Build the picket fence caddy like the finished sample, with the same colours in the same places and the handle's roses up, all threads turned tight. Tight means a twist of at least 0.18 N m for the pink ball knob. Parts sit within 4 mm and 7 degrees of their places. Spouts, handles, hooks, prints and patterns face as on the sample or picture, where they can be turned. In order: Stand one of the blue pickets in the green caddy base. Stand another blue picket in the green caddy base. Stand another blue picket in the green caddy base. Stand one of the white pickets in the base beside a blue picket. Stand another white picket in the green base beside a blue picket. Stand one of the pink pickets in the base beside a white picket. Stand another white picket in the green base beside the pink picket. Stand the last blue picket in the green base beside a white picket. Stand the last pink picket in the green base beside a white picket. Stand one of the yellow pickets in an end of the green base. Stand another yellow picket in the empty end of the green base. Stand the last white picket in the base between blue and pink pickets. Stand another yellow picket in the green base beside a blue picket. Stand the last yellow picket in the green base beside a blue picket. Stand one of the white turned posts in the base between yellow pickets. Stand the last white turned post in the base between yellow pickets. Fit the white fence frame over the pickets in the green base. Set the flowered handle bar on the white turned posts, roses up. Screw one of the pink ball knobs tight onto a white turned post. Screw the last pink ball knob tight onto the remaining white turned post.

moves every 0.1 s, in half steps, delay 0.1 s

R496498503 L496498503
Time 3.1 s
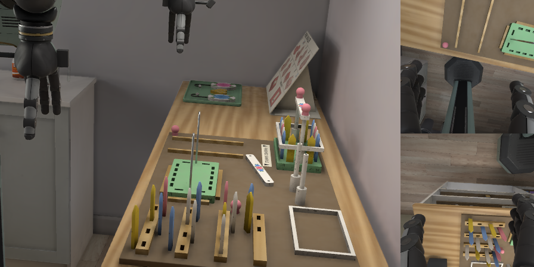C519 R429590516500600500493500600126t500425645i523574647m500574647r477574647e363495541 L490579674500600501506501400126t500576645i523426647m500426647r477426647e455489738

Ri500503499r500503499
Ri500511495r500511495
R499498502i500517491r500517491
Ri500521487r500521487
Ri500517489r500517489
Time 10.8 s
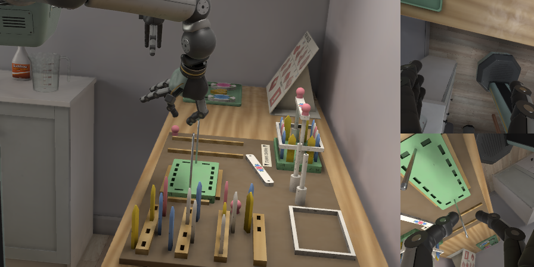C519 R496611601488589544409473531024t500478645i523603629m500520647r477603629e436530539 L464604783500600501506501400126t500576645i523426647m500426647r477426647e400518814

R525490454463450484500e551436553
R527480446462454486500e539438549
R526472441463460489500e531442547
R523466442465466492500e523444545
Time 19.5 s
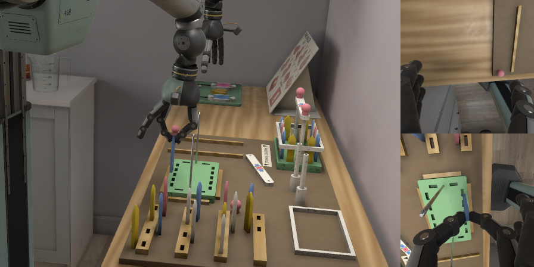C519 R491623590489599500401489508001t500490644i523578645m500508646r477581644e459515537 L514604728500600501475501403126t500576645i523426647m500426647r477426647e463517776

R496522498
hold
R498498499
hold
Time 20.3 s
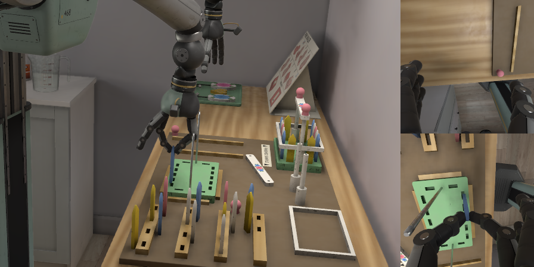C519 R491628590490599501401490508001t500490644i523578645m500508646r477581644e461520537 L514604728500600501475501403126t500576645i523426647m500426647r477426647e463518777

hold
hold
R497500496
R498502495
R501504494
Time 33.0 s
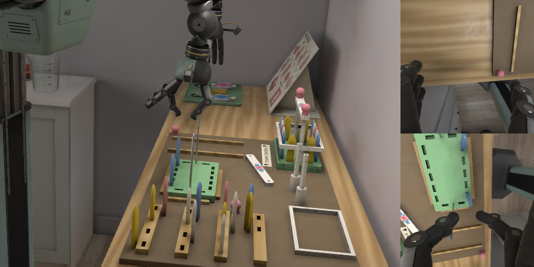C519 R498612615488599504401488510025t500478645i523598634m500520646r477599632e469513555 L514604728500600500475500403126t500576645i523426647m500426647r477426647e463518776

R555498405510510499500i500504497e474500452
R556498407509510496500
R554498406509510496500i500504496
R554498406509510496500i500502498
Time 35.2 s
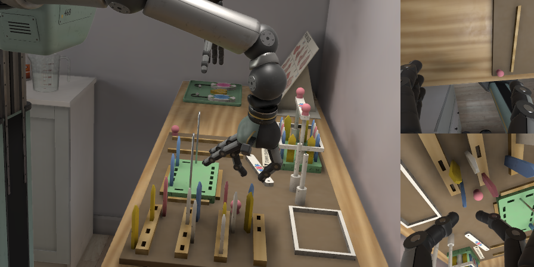C519 R537628555498596527405490531025t500478645i523603629m500521646r477603629e465530541 L514604728500600501475501403126t500576645i523426647m500426647r477426647e463518777

R494520494t500504500m500496500
R494528494
R496526498t500504500m500496500
R496518498t500504500m500496500
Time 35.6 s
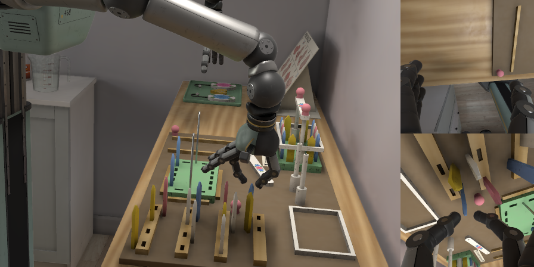C519 R536633554498596527405489531018t500481644i523603629m500517646r477603629e465532541 L514604728500600501475501403126t500576645i523426647m500426647r477426647e463518777

R496510500t500504500m500496500
R496504500t500504500m500496500
Rt500504500m500496500
Rt500504500m500496500
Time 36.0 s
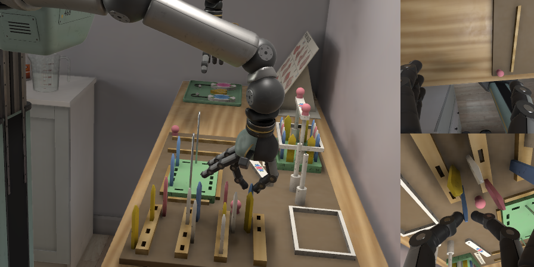C519 R536635554498596528405490531009t500486644i523603629m500513646r477603629e466534542 L514604728500600501475501403126t500576645i523426647m500426647r477426647e463518777

Rt500504500m500496500
Rt500504500m500496500
Rt500499500m500499500
Rt500505498i500497502m500491496r500499501
R498496499t500510495i500494505m500483491r500496504
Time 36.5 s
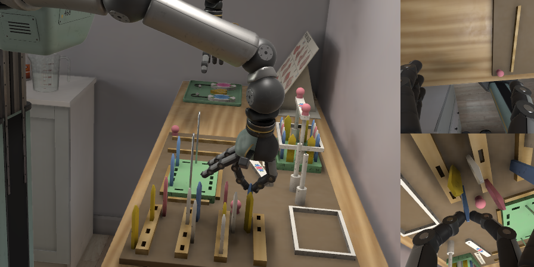C519 R536635554498596527405490531004t500488645i523603629m500510647r477603629e466534542 L514604728500600501475501403126t500576645i523426647m500426647r477426647e463518777

R498482499t500514493i500494505m500479489r500493506
R496466500i500494505m500481490r500493506
R495454502i500494505m500480490r500493505
R496454507t500513494i500493505r500493505
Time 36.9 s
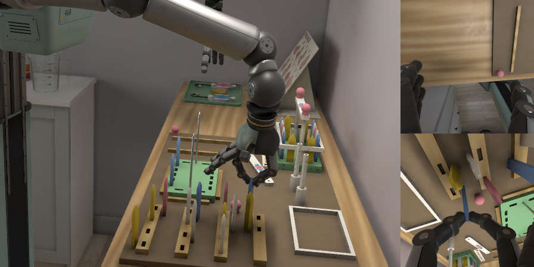C519 R536630554498596527405490531001t500490644i523596635m500508646r477596635e465532541 L515604728500600501475501403126t500576645i523426647m500426647r477426647e463518777

R499470536502496501500i500493504r500494504
R500490566502492501500i500493504r500493504
R499500593500490500500i500493504r500494504
R498500604500490500500i500493504r500494503
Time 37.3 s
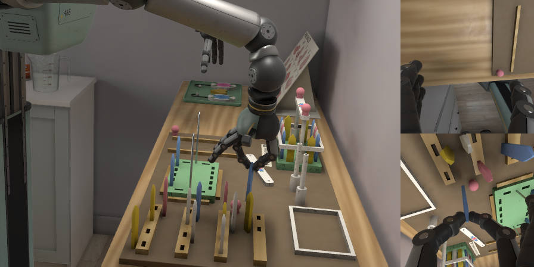C519 R536625564497596528404489527001t500489644i523588640m500508646r477588640e466528542 L514604727500600501475501403126t500576645i523426647m500426647r477426647e463518777

R490498609500488500500i500493504m500481490r500495503e519496531
R481498604500488500500i500493503e517492532
R474498602500488500500r500497502
R465500602502488501500
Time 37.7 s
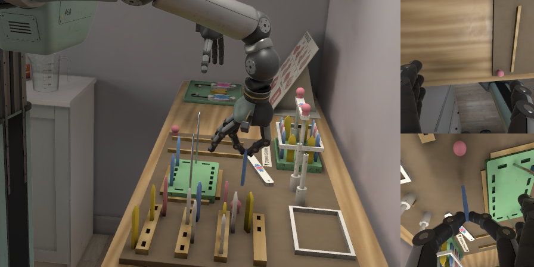C519 R534625587495596527402489519001t500489644i523579644m500508646r477583643e469527548 L514604728500600501475501403126t500576645i523426647m500426647r477426647e463517777

R456500597503488499500r500499500
R448500595501488498500
R443498592500488500500
R444500585500490500500r500498500
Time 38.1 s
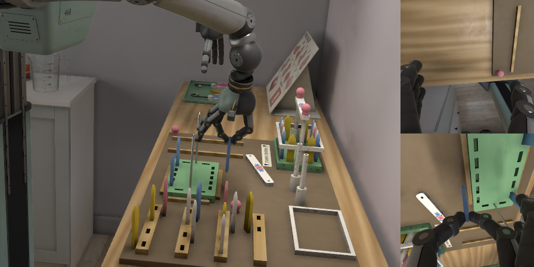C519 R525625609493596527401490510001t500489644i523577645m500508646r477581644e470527551 L514604728500600501475501403126t500576645i523426647m500426647r477426647e463517777

R458510559502492501500
R475516532r500497501
R490512510
R496504500
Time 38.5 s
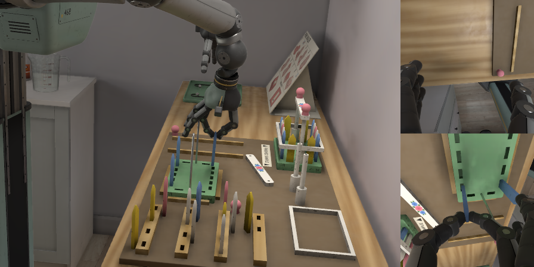C519 R517628620491596527401489505001t500489644i523577645m500508646r477578645e472528554 L514604728500600501475501403126t500576645i523426647m500426647r477426647e463517777

R497500496500500500500
R496498498
hold
R501500498
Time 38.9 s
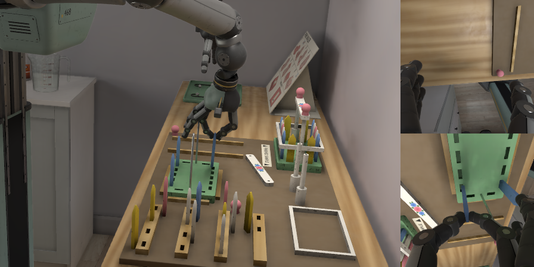C519 R517628620491596527401489505001t500489644i523577645m500508646r477577645e472529554 L514604728500600501475501403126t500576645i523426647m500426647r477426647e463517777

R502504496
R500506496
R499506497
R498506499
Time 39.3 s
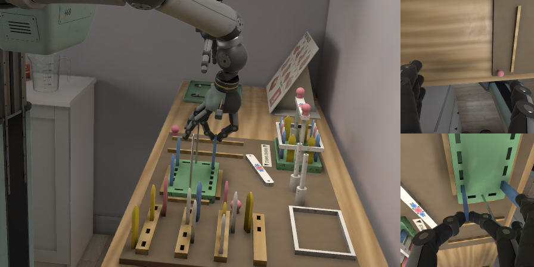C519 R518629620491596527401489505001t500489644i523577645m500508646r477577645e472529554 L514604728500600501475501403126t500576645i523426647m500426647r477426647e463517777

R498506499
R496504500499500497500
R494504499
R496504500499500497500
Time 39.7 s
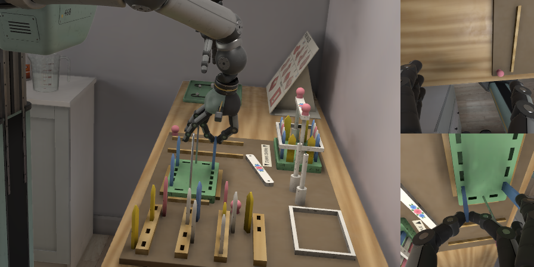C519 R518631620492596526401490505001t500489644i523577645m500508646r477577645e472530555 L514604728500600501475501403126t500576645i523426647m500426647r477426647e463517777

R496506500499500497500
R496506500
R496506498
R496506498
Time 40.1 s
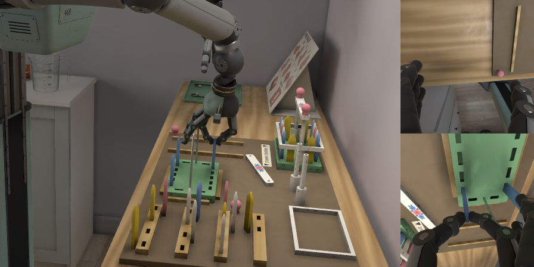C519 R517632620493596526401491505001t500489644i523577645m500508646r477577645e472531554 L514604728500600501475501403126t500576645i523426647m500426647r477426647e463517777

R496504498
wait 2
Rt500507497m500490496
Rt500499500m500499500
Rm500501500
Rt500499500
R496498498t500499500m500501500
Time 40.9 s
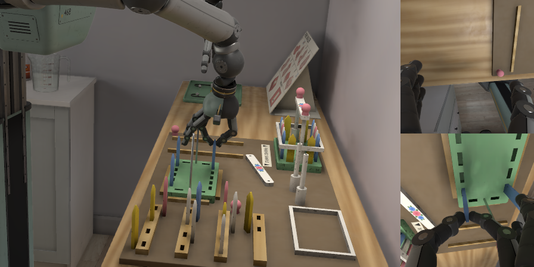C519 R517633620493596526401491505003t500488644i523577645m500509646r477577645e472531554 L514604728500600501475501403126t500576645i523426647m500426647r477426647e463517777

R498496499t500499500i500502499m500501500r500502499
R498482499t500495500i500503499m500505500r500503499
R496464498t500490500i500514493m500510500r500514493
R496434495498500499500t500492500i500517491m500509500r500517491e493452496
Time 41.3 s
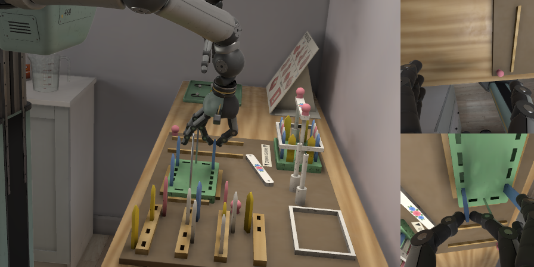C519 R517632620493596526401491505007t500487644i523579644m500511646r477579644e472531554 L514604728500600501475501403126t500576645i523426647m500426647r477426647e463517777

R495410488i500516490r500515490
R489406462497500501500i500511492r500511492
R483422436495500502500t500499501r500508493
R480452411492500502500i500507494r500506495
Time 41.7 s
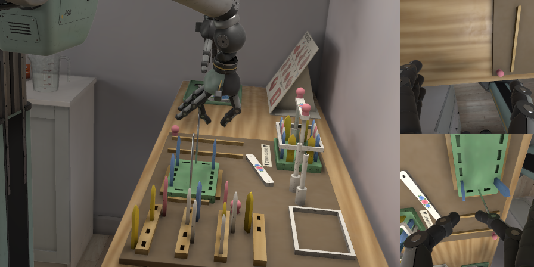C519 R516615616493597524400492505023t500479644i523596635m500520646r477596635e469520550 L514604728500600500475500403126t500576645i523426647m500426647r477426647e463518777

R476478398490500501500i500504496
R476494395490502501500i500503497r500502498
R476498395489502503500
R475500397489500503500
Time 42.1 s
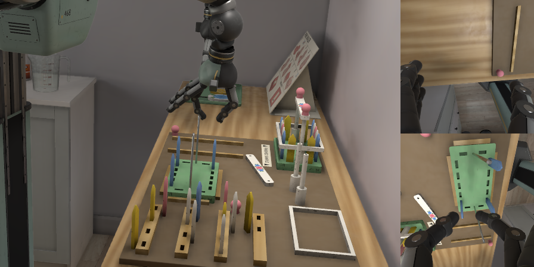C519 R512609596493598518401492507024t500478645i523601630m500520646r477602630e461514540 L514604727500600501475501403126t500576645i523426647m500426647r477426647e463518776

R475498397490500501500e466484466
R475500397490502501500
R476504395490502501500
R477524401489500503500
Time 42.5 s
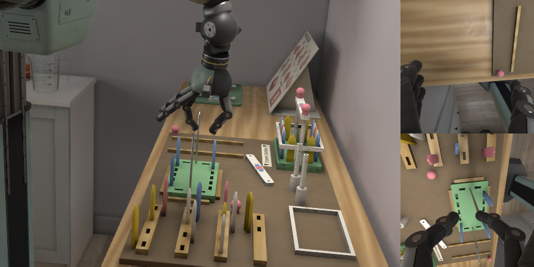C519 R508609574491599511401490508024t500478645i523602629m500520646r477602629e453511531 L514604728500600501475501403126t500576645i523426647m500426647r477426647e463517777

R479546406490500501500
R479566413490502501500
R481570423492502502500
R486558442493500501500
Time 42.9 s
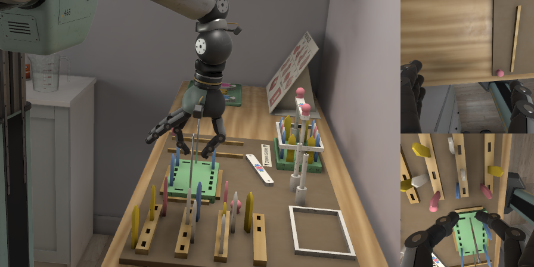C519 R504618553490599504401490509024t500478645i523602629m500520646r477602629e448515525 L514604728500600501475501403126t500576645i523426647m500426647r477426647e463518777

R489538462
R493518480
hold
hold
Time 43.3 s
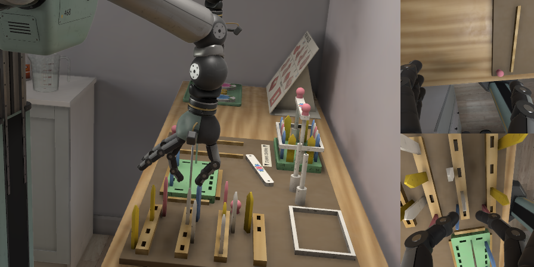C519 R501628544489599501401489510024t500478645i523602629m500520646r477602629e447520523 L514604727500600501475501403126t500576645i523426647m500426647r477426647e463518777

R497498501
R497500501t500502500m500499501
R496510498500498500500t500506500m500496501
R496520498500496500500
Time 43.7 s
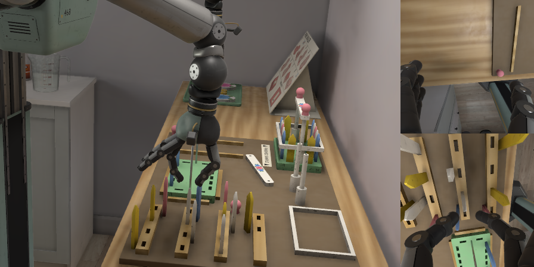C519 R502628544490599501401490510024t500479645i523602629m500520646r477602629e447520523 L514604728500600501475501403126t500576645i523426647m500426647r477426647e463518777

R496526498t500506500m500494500e505528498
R496526498t500506500m500494500e503538495
R496520498t500506500m500494500
R498510499t500506500m500494500
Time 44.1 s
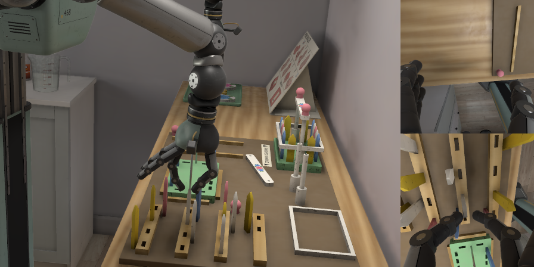C519 R501633544489599501401489508012t500485645i523602629m500515647r477602629e447525522 L514604728500600501475501403126t500576645i523426647m500426647r477426647e463518777

R497504501t500506500m500493500
Rt500506499m500493499
Rt500505498i500499501m500491496r500499501
Rt500510495i500494505m500482491r500496504
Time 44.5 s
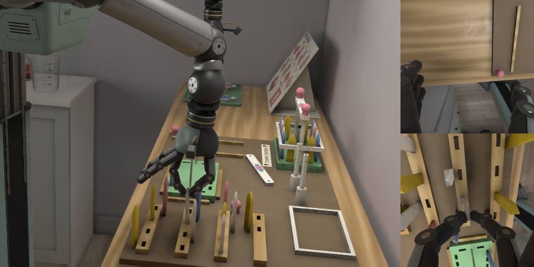C519 R501634544490599501401490508003t500490646i523602629m500510648r477602629e448526522 L514604728500600501475501403126t500576645i523426647m500426647r477426647e463518777

Rt500514492m500476486r500494505
Ri500494505m500477487r500494505
Rt500515492i500494505m500476487r500494505
Rt500515493i500493505r500494505
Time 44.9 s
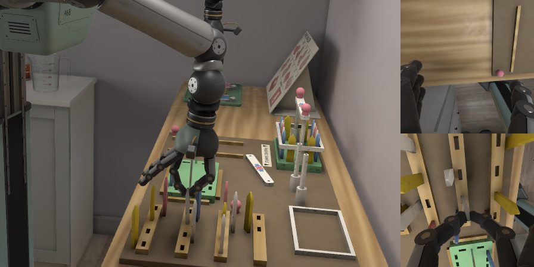C519 R501635544490599501401490508000t500491645i523597634m500509647r477597634e448526522 L514604727500600501475501403126t500576645i523426647m500426647r477426647e463518777

R498484499i500493505r500493505
R498466499i500493504
R497436501i500493504
R496412507i500493504r500496503e489448503
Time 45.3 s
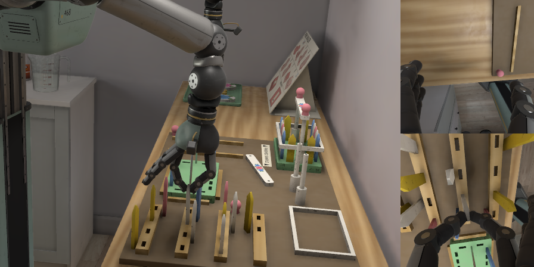C519 R501631544490599501401490508000t500491645i523589639m500509647r477590639e447524522 L514604727500600501475501403126t500576645i523426647m500426647r477426647e463518777

R494404527i500493504r500495503e492440510
R491414550
R488440576i500496502r500499500
R487468593r500499500e525476530
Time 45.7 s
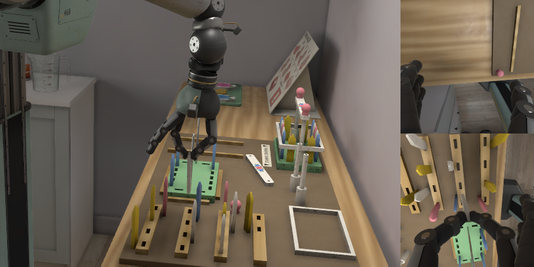C519 R501613549490600501401490508000t500491645i523582644m500509647r477585642e444513522 L514604727500600501475501403126t500576645i523426647m500426647r477426647e463517777

R487488602r500498501e533480536
R486496604i500498501r500496502e538490539
R484500603
R484500603
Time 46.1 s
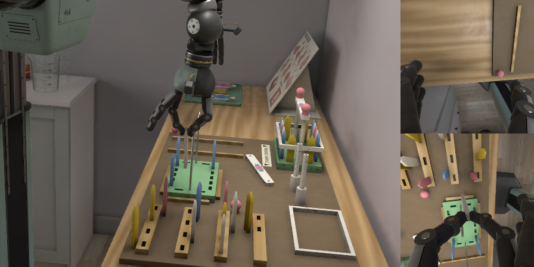C519 R498608570490599500401490508000t500491645i523579645m500509647r477583643e450509529 L514604728500600501475501403126t500576645i523426647m500426647r477426647e463517777

R484502603r500498501
R485506601
R486528595
R486550588e548530558
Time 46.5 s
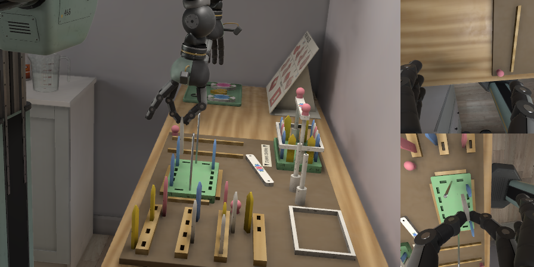C519 R495609593489599500401489508000t500491645i523578645m500509647r477580644e459510539 L514604728500600501475501403126t500576645i523426647m500426647r477426647e463517777

R488566580e547540560
R489572569e543548555
R491558545
R494538524
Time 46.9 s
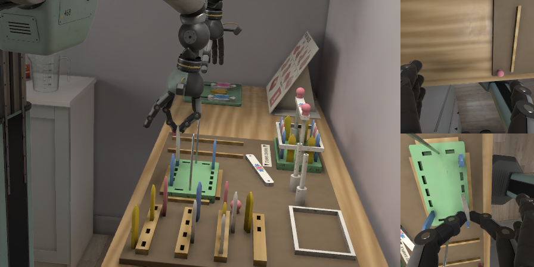C519 R493622611489599500401489508000t500491645i523578645m500509647r477580644e469518552 L514604728500600501475501403126t500576645i523426647m500426647r477426647e463517776

R495518509
hold
hold
hold
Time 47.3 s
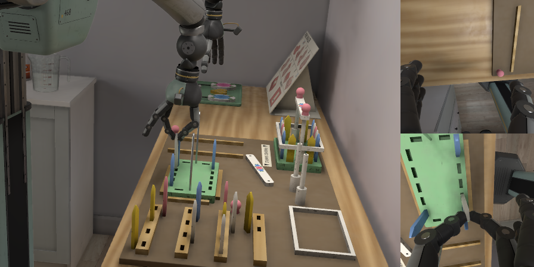C519 R492628614489599501401489508000t500491645i523578645m500509647r477580644e471522554 L514604728500600501475501403126t500576645i523426647m500426647r477426647e463517776

hold
hold
R499498497
hold
hold
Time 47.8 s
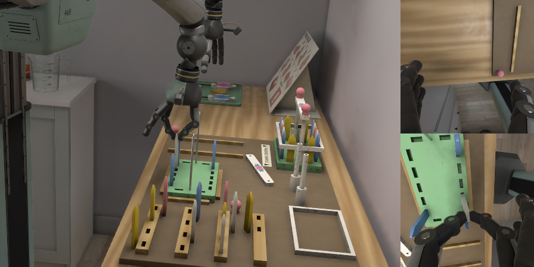C519 R492628614489599501401489508000t500491645i523578645m500509647r477580644e471522554 L514604728500600501475501403126t500576645i523426647m500426647r477426647e463517777

hold
R496500498500498500500
R496502498
R496504500
R497506501
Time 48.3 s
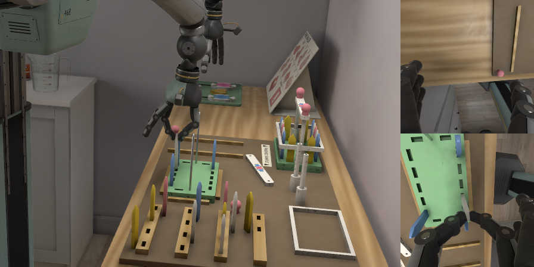C519 R492628614489599501401489507000t500491645i523578645m500509647r477580644e471522554 L514604728500600501475501403126t500576645i523426647m500426647r477426647e463517777

R498508499
R496508498
R496508498
R499506497501500503500
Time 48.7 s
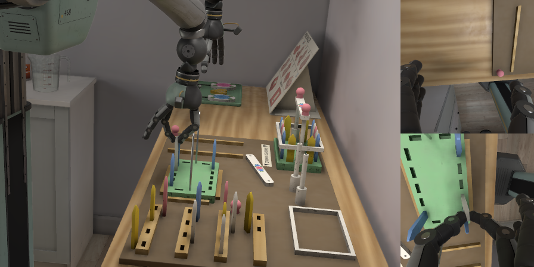C519 R492630614489599501401489507000t500491645i523578645m500509647r477580644e472524555 L514604728500600501475501403126t500576645i523426647m500426647r477426647e463517777

R501506498
R501506498500500504500
R501506498
R499504497502500501500
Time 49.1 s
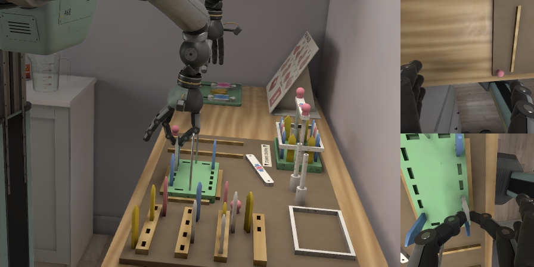C519 R493632614486599501401486507000t500491645i523578645m500509647r477580644e472525555 L514604728500600501475501403126t500576645i523426647m500426647r477426647e463517777

R498504499
R496506498
hold
hold
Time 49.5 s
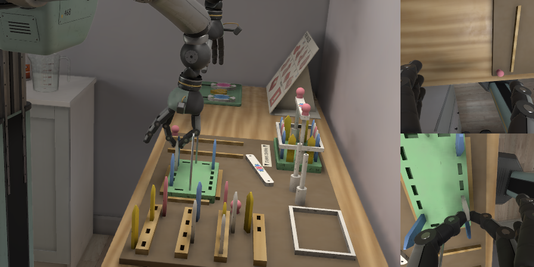C519 R493633614486599502401486507000t500491645i523578645m500509647r477580644e472526555 L514604728500600501475501403126t500576645i523426647m500426647r477426647e463517777

Rt500511495m500482491r500499500
R498500499t500504499m500494498
Rt500499500m500501500r500501500
Rr500501500
R496500498t500499500
R496496498t500499500m500500499
R496484498t500497500m500502500
R498466499t500492499i500508496m500506499r500507496
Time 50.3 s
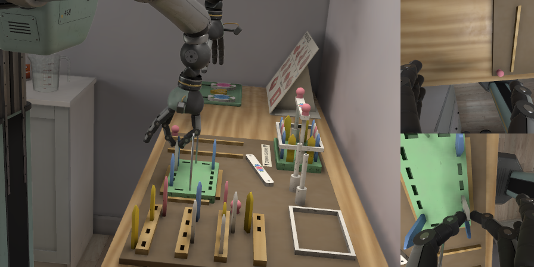C519 R493632614486599502401486507005t500489645i523578645m500511647r477580645e472526555 L514604728500600501475501403126t500576645i523426647m500426647r477426647e463517776

R497436496t500489499i500514492m500509499r500512493
R498412487t500491500i500514492r500516489
R501408464i500513491m500505500r500515489e472434476
R505418441i500511492r500511492e463422473
